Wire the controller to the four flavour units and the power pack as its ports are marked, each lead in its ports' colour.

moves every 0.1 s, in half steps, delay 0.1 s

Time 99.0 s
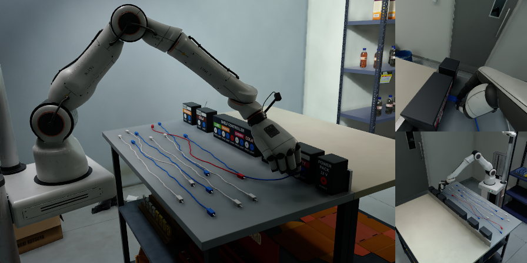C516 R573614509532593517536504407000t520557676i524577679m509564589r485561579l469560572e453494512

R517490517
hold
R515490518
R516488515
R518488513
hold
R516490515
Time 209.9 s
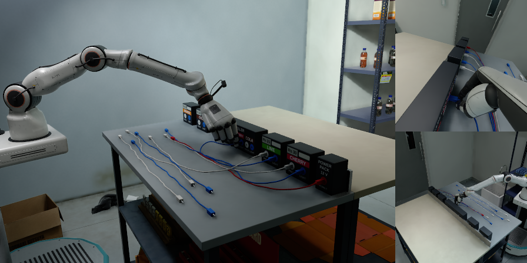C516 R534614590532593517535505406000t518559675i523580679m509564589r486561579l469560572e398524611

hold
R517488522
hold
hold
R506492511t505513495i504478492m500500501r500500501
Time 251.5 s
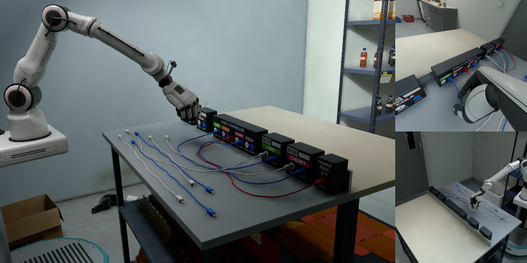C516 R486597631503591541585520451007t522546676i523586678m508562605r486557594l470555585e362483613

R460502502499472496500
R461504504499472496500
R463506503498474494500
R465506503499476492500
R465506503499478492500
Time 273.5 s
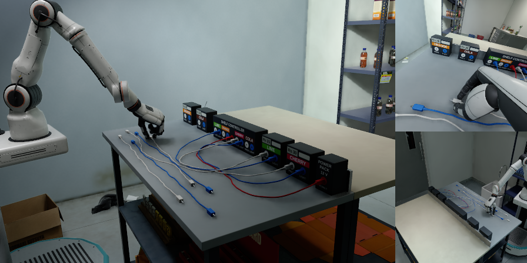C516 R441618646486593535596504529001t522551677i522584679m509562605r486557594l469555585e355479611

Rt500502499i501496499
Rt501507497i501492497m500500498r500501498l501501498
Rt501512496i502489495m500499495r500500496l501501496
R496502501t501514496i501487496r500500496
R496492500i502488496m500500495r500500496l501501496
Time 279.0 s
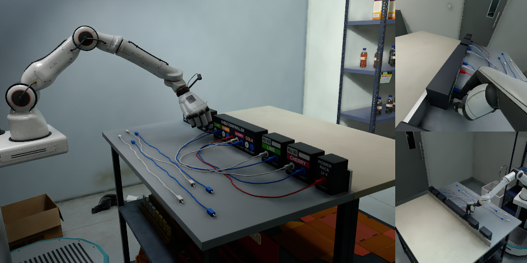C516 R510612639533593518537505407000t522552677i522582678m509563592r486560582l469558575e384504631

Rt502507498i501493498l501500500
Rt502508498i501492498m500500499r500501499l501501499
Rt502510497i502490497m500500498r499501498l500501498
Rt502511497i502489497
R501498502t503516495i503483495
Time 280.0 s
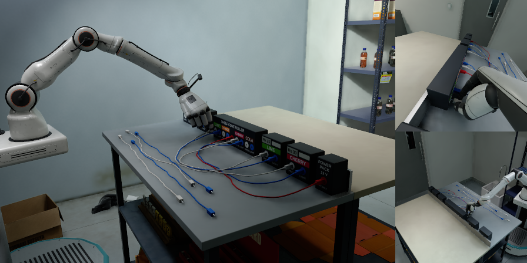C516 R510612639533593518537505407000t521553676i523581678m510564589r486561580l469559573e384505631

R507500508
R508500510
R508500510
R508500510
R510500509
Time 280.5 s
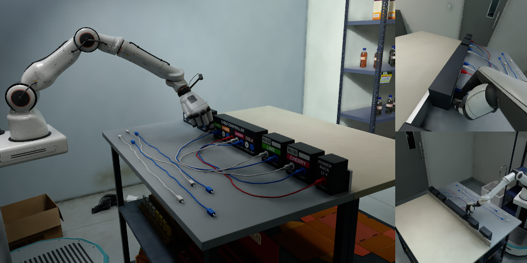C516 R511612639533593518537504407000t520554676i522582679m510564589r486561579l469559572e385506632

hold
Rt503517494i504480493
hold
hold
R501500504t502509498i501489497
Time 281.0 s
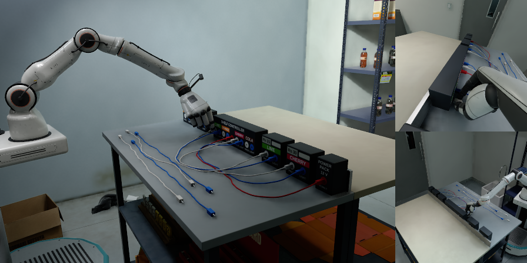C516 R512612639533593517537504407000t520554676i523582679m510564589r486561579l469559572e385506632

R498498501t500499500i499500500
R498500501i499501500
R498500501t500498500i500501500
R490500497t500498500i500501500
R483502494t500497500i500502499
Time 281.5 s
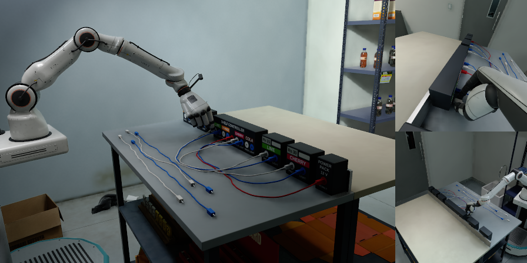C516 R511612639533593518538504407002t520551676i522584679m510564589r486561579l469559572e384505631

R479502491i500503499
R479500491
R485504493
R492512495t501499500i500499500m500497505r500498506l501498505
R495510498m500499505r500498505l500498505
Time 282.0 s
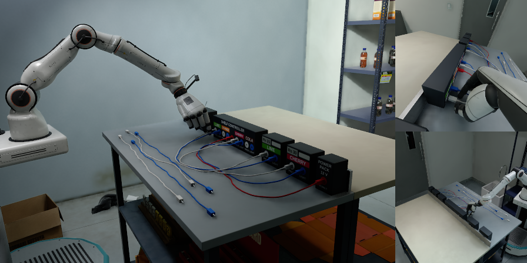C516 R507613638534592518538505407005t520549676i522587678m510564589r486561579l469559572e382502630

Rm499498510r500497510l501497509
Rt501499500m499500506r500499506
Rm500500503r500500505l500500504
Rm500500503r500500503l501500503
Rm500500503r500500503
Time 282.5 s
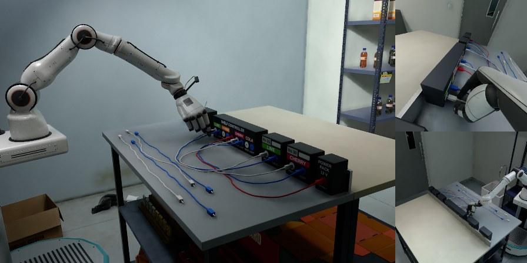C516 R507615637533593518538505407005t521548676i523586678m509562599r486558591l469556582e382503630

Rt500504500i500495500m499500507r500499503l501499503
hold
Ri500495500l500500501
Rt500504500i500495500m500500501
Ri500495500
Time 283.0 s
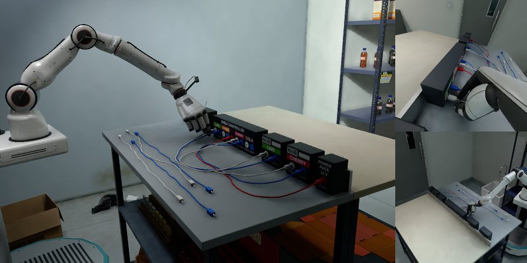C516 R507615637533593518538505407000t521552676i523581679m508562606r486557593l470555585e382503630

Rt500503500i501494500
Rt500504500i500499499
Rt500499500i500498499
Rt501507498i502490497m500500498r500500499l501500498
Rt502513496i503483495m500499495r500500496l501501496
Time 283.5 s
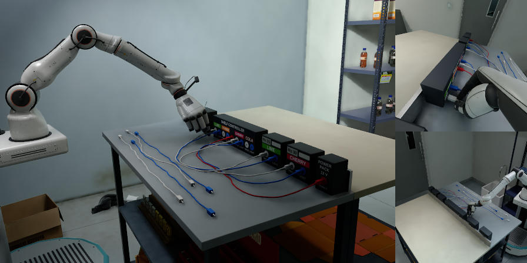C516 R507615637533593518538505407000t521554677i523578678m509562606r486557593l470555585e382503630

Rt502519493i504479492
Ri503480492m500500495r500500496l501501496
Rm501500495r500500496l501501496
Rr500500496
Rt502518494m500500496r500501496l500501497
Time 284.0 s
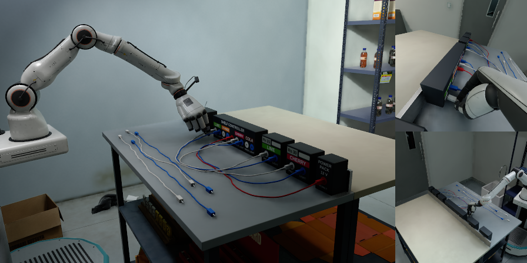C516 R507615637533593518537505407000t521555676i523575678m509561598r486557587l470557579e382503630

Rm500500496r500501496l500501497
hold
R500496500m500500496r499501496l500501497
hold
R503494501m500501497r499501497l500501497
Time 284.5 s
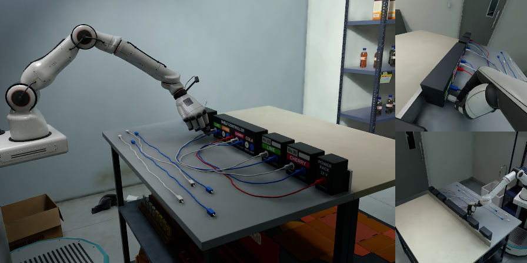C516 R507614637533593518537505407000t521555676i523575678m509562592r486559581l469559574e383503630

R506492504m500502498r500502498
R507492508
R510492509
R511492511
R513490512
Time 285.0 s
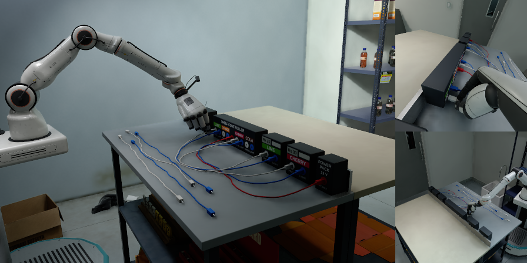C516 R507614637533593518537505407000t520556676i523576678m509564590r486560579l469559572e383504631

R514490516
R513490519
R513490519
R518488515
R519490512
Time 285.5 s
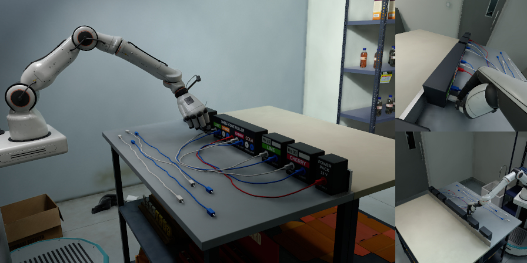C516 R508614638532593517536505407000t519558675i523578679m509564590r486560579l469559572e383504631

R517494511
R516494513
R517492517
hold
hold
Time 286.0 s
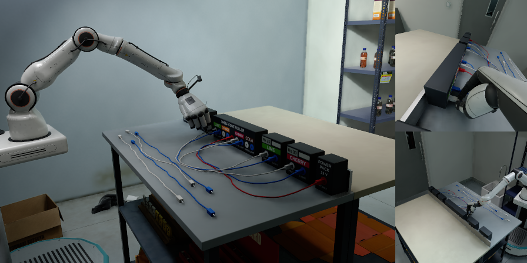C516 R509614638532593517536505407000t519558675i523578679m509564590r486560579l469559572e384505631

R517490517
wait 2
R507494508t504513496i503481493r500501501l500500501
R497498499t503503498i501492496m500501504r500500504l501498505
R497498499t503493501i500504499m500499511r500497512l501497510
R498498501t502489501i499509499m500498513r500498508l501498506
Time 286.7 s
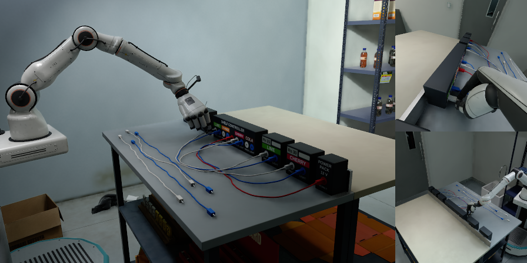C516 R508614638533593518537504407000t520556675i523579678m509564594r486559584l469557577e384504631

Rt501488502i499509500
R499492503t500493501i499508501m500499505r500500503l500500502
R503482507t500498500i500503500m499500503r500498504
R504468511i499500500r500499504
R486456507500494500500i500499500l501500502
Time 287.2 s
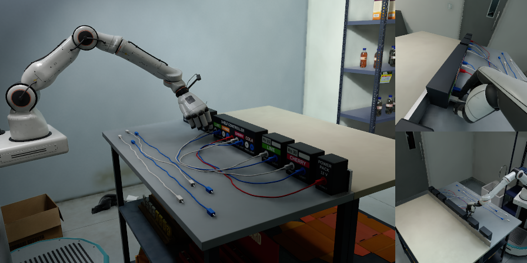C516 R509612639533593518537505407007t521546677i522588678m509562605r486557592l469556582e383504631

R463450503501484502500r500500501l501500502
R442454498503476503500
R430462501506470504500l500499501
R428470501508466505500
R430478502508464505500
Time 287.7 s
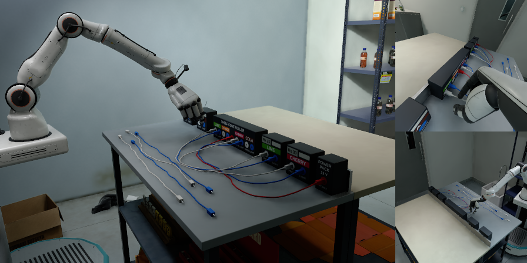C516 R494600641526592528558509419007t522546676i522587678m508562606r486557594l470555584e367488625

R435486503507464508500
R437492504507466508500
R445494506507468508500
R450496504505470507500
R455496506504472505500
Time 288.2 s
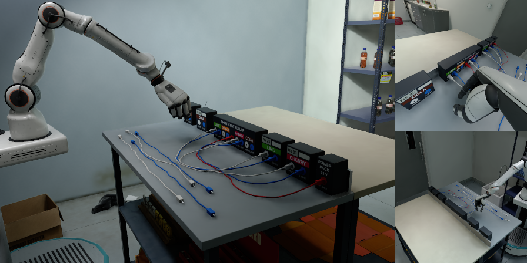C516 R478597643510591539579517441007t522546676i522587678m508562606r486557594l469555584e355480619

R455498506504472505500
R457498505501474504500
R460500506501474504500
R458500507501474502500
R458500507500474500500
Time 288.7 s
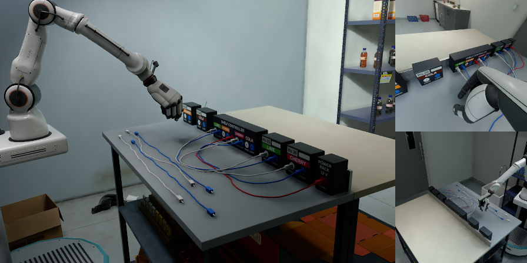C516 R466597646498591541591519462007t522546676i522587678m508562606r486557594l469555584e349477616

R457500510502472499500
R455502510501472497500
R454504509499474496500i501500500
R454504509499474496500
R457504510500474496500
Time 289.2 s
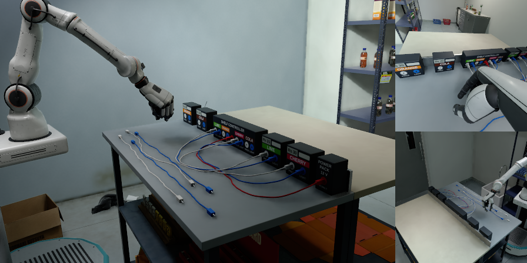C516 R454598648491592539597516484007t522546676i523587678m508562606r486557594l469555584e344475615

R455504510500474496500
R451506512500472496500i499500500
R449508513502472493500
R449510513502472493500
R444514515502472493500i499500500
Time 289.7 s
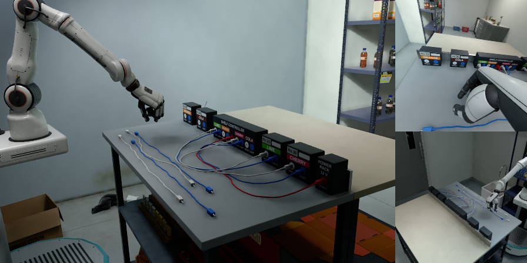C516 R440601652487592536599510511007t522546676i523587678m508562606r486557594l469555584e337473613

R439518519502470493500
R435524520502470495500
R440530522503474497500
R453532522501480497500i501500500
R469528520502488499500
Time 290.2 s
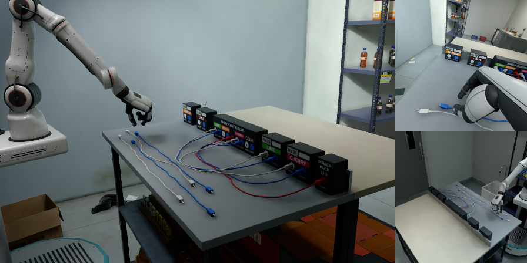C516 R424607657484593533594504535007t522546676i522587678m508562606r486557594l469555584e335473613

R484522514
R491514505
hold
Ri499500500
R500498500
R501498502
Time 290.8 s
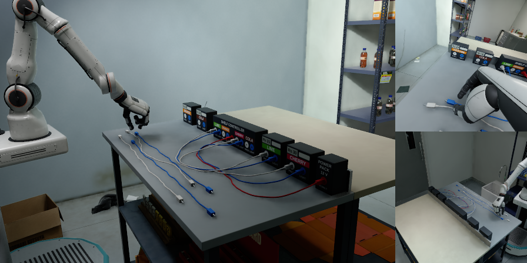C516 R422611659483593534593504537007t522546676i523587678m508562606r486557594l469555584e337473614

R499504509
R497512516500498500500
R495520521
R495526521500498500500
R497528514
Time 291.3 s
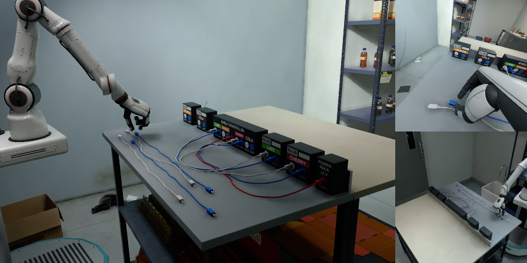C516 R421614663482593533592504538007t522546676i522587678m508562606r486557594l469555584e341474616

R498526507
R499518503
R498510501
R497506499
hold
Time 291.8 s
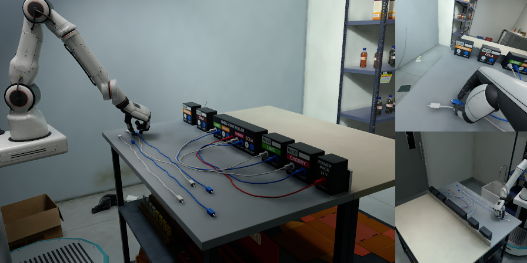C516 R421619665482592534592504538006t522546676i523585678m508562606r486557594l469555584e345476616

hold
R497502499t500505500i500497500
R496500500
Ri500496500
Rt499504500i500496500
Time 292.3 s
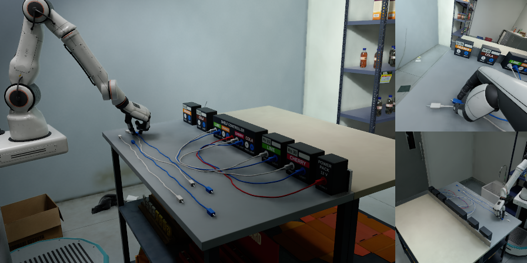C516 R421619665482593534592504538001t522550677i523583678m508562606r486557594l469555584e345475616

Rt500501500i500499500
Rt500506498i501494498m500500498r500501499l501500499
Rt501511497i502489497m501499495r500500496l501501496
Rt501514496i502487496
Rm500500495r500500496l501501496
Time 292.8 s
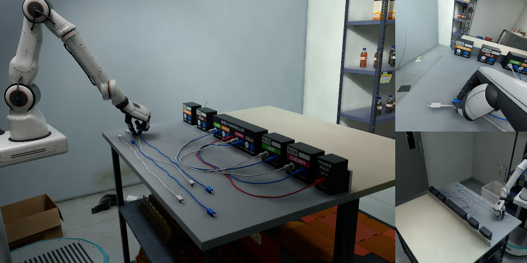C516 R421619665482593533592504538000t522552677i523581678m509561602r486557590l470556581e345475616

R500498500m500500495r500500496l501501496
R500492500r500500496
R500480500t500511497i501490497m500500496r499501496l500501497
R503466501500504500500t501507498i501493498m500500496r499501496l500501497
R503458503499508503500t500506498i500495498m500500496r500501496l500501497
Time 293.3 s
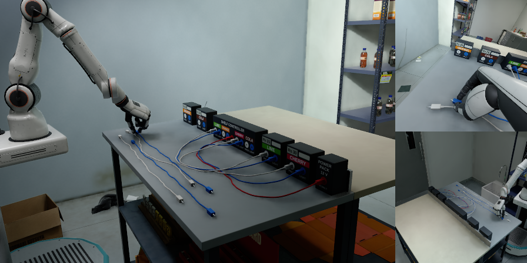C516 R422615665482593533593504537000t521552677i523581678m509562596r486557585l470558576e341474616

R507458506500512504500t501507498i501494498m500501496r500501497l500501498
R512462508498516505500t501508498i501492498m500501497r500502498l500501498
R512468510498518507500t501510497i502491497m500501497r499502498
R512472510498516507500t501511497i502490497m500501497
R514476510498516507500t501512496i502489496r499502498l500500499
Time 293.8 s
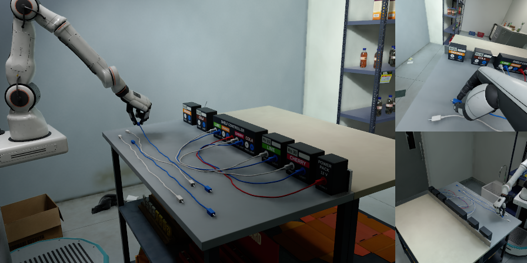C516 R424606667482592535596509525000t521552677i523581678m509563591r486559581l469559573e334473616

R515480511498516507500t501513496i501488496
R515484511499516509500
R515486511499516509500
R519486512499516509500i502488496
R519486512500516511500
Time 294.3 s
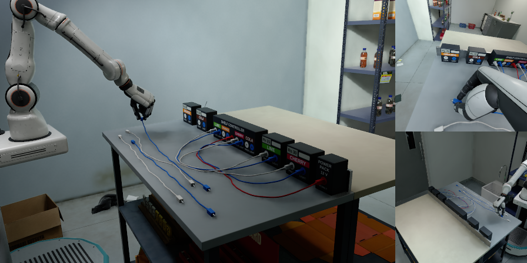C516 R429601671480591536598518508000t521552676i523581678m509564589r485561580l469559572e333472617

R520488514500520511500
R523488515500522511500
R524490519500524513500
R529492521500528513500
R534494522500532513500
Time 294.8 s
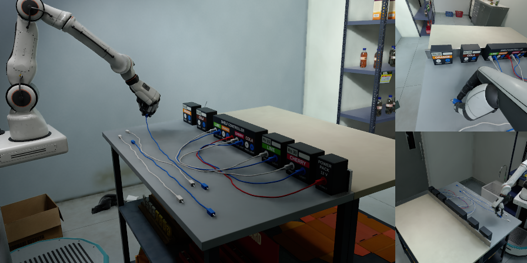C516 R436598676478589541595529487000t521552676i523581678m509564589r485561580l469559572e338474620

R534494523502534510500
R532496522502534506500
R528498524501534502500
R525500523500532500500
R525500523499530496500
